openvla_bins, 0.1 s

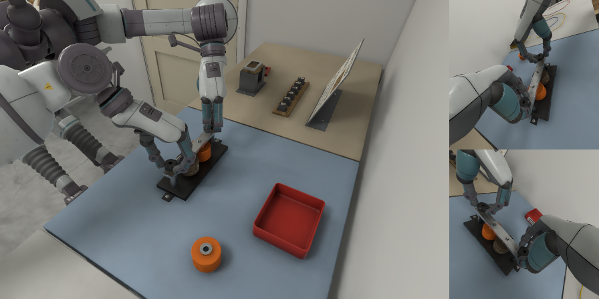R -127 30 600, -1 75 67, 99 11 -11, 22, tips 21 37 153, 34 80 154, 8 79 154. L -38 -77 717, -1 73 68, -19 -67 72, 22, tips 20 -36 153, 34 -79 155, 9 -79 154. Base. Camera 1373, 0 -74 -67

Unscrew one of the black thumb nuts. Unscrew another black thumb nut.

128 128 128 129 104 108 16 128 128 128 128 128 128 128 128 128 128 128 128 127 104 106 16 128 128 128 128 128 128 128 128 128 128 128 128
